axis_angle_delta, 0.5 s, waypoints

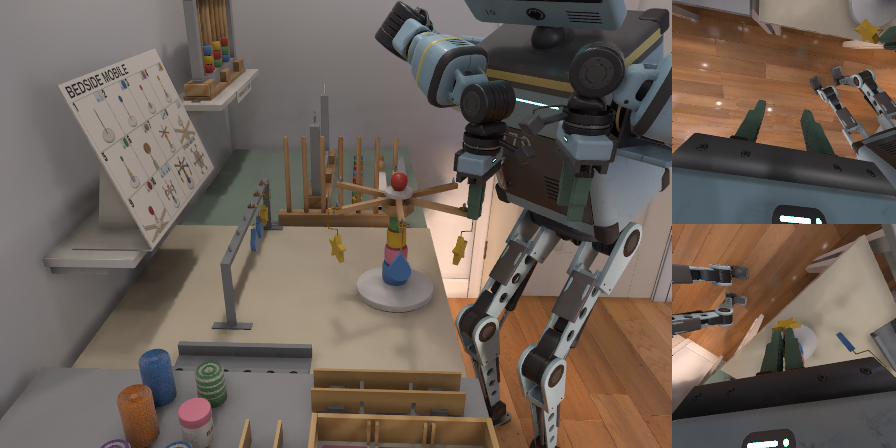R 413 112 235, 0 0 -100, 92 40 0, 5. L 413 301 316, 0 0 -100, -65 -76 1, 50. Base. Camera 1137 737 653, -49 -75 -43, -83 55 -1

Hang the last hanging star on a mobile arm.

right position: 0.0 0.0 1.7; rotation: 0.17 -0.10 -0.98 0.2; gripper: 1.8
left position: 0.0 0.0 0.0
